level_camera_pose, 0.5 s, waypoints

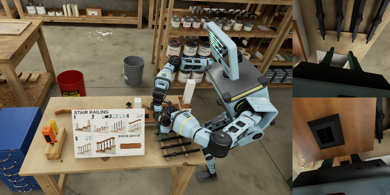R 134 996 947, -1 100 0, 10 0 -100, 44. L 143 959 737, -18 98 -3, 10 -1 -100, 44. Base. Camera 1058, 4 66 75, 100 -7 0
R533749487499600500510500400044 L536740434482598497510499400044 B500500500

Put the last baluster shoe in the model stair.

R531738489500600500510500400054 L536740434481598498510500400044
